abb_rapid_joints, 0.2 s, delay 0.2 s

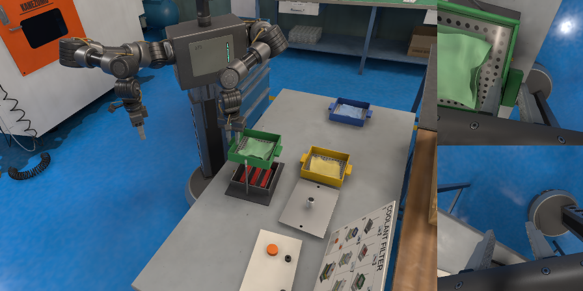R joints 136 58 -130 124 -78 19 -121, 413 -407 292, 0 0 -100, -100 -1 0, 49. L joints 108 -10 -114 80 -66 22 -41, 514 -47 203, 0 -1 -100, -67 -75 1, 25. Torso joints 796. Base. Camera 1495 -347 1041, -75 18 -64, 30 95 -9
T_ROB_R: MoveAbsJ [136.1,58.1,-129.5,124.1,-78.4,19.5,-120.6], vmax, fine, tool0;
T_ROB_R: g_MoveTo 48.7;
T_ROB_L: MoveAbsJ [107.6,-9.9,-114.1,80.1,-65.6,21.6,-40.7], vmax, fine, tool0;
T_ROB_L: g_MoveTo 25.5;
Set_torso [796.3];
Set_base [0.0,0.0,0.0];

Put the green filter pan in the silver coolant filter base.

T_ROB_R: MoveAbsJ [136.2,58.2,-129.5,124.1,-78.4,19.5,-120.6], vmax, fine, tool0;
T_ROB_L: MoveAbsJ [100.7,-10.9,-116.2,77.7,-64.4,15.8,-41.8], vmax, fine, tool0;
T_ROB_L: g_MoveTo 0.0;
